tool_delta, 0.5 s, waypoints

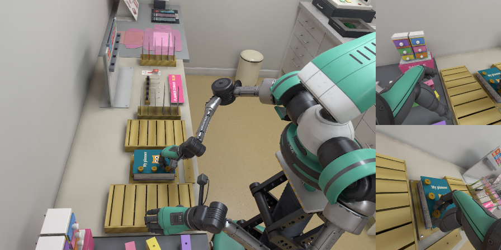R -1 966 827, -1 100 2, -79 -2 61, 18, tips 16 31 124, 25 64 125, 4 63 126, -10 43 56, -22 42 51. L 6 830 525, -10 83 55, 99 1 16, 96, tips 15 12 123, 21 -106 124, 4 -106 125, -13 -107 122, -28 -104 102. Base. Camera 1001, 6 65 75, 100 -9 0

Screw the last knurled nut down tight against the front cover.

R497501499503501400516t499492500i499507500m502507500r500498508l500499504 L500500500 B500500500
